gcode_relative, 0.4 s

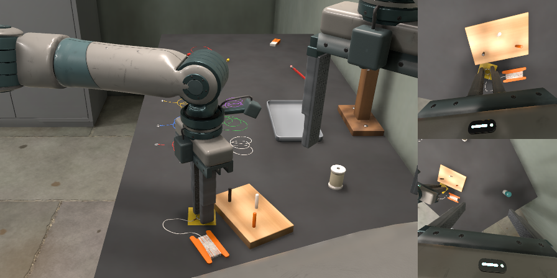R 683 -235 249, 0 0 -100, 0 -100 0, 128. L 687 33 12, 0 0 -100, -34 -94 0, 19. Camera 240 -421 531, 62 61 -50, 70 -71 0

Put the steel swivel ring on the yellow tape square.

T2 G91 G1 X-0.5 Y0.8 Z-0.2 A-0.3 B-0.2 C-0.1 S30.3
